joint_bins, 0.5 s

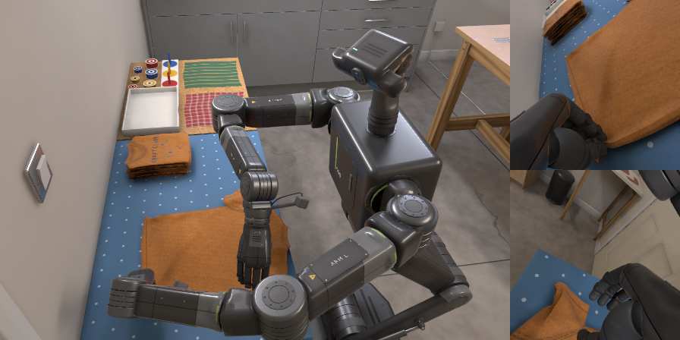R joints 95 6 -90 107 72 -56 28, 340 169 894, 0 0 -100, 20 98 0, 40, tips 15 19 125, 21 74 125, 4 75 125, -12 75 122, -28 77 109. L joints 91 28 -96 50 128 -67 -75, 614 160 823, 0 0 -100, -5 100 0, 0, tips 16 -41 125, 22 -54 127, 3 -50 125, -12 -47 122, -28 -49 109. Torso joints 223. Base. Camera 456 707 1714, -13 -74 -66, -99 15 2

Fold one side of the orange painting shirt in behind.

128 128 128 128 128 128 128 107 128 128 128 128 128 128 128 128 128 128 128 128 128 128 128 128 118 131 106 129 118 120 0 128 128 128 128 128 128 128 128 128 128 128 128 128 128 128 128 128 128 128
